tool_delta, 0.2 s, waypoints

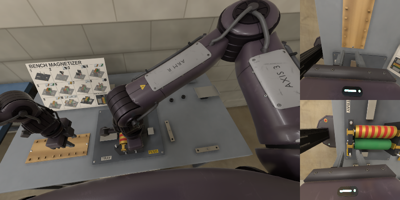R -57 515 159, 0 100 0, -24 0 97, 38. L -357 568 180, 0 100 0, -14 0 99, 33. Base. Camera 1510, 0 81 59, 100 0 0

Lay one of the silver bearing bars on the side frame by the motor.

R478505490500500483500 L500500500500500501500 B500500500
